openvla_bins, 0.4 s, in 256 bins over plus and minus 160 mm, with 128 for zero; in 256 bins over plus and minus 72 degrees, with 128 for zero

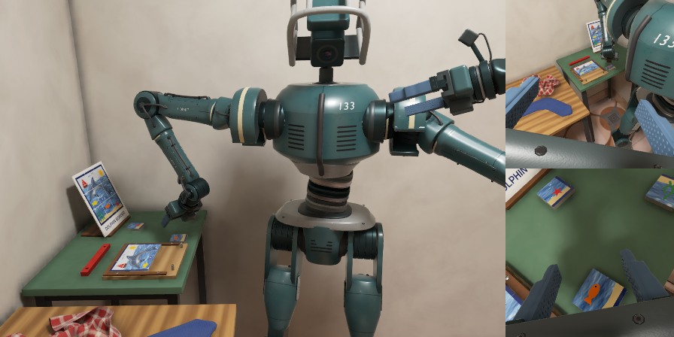R -274 180 1366, -48 55 68, 71 -20 67, 68. L 299 -127 777, -82 20 54, 56 8 82, 110. Base. Camera 1425, -3 -96 -27

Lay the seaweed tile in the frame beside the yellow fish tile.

136 109 203 121 172 136 157 128 128 128 128 128 128 255 128 128 128
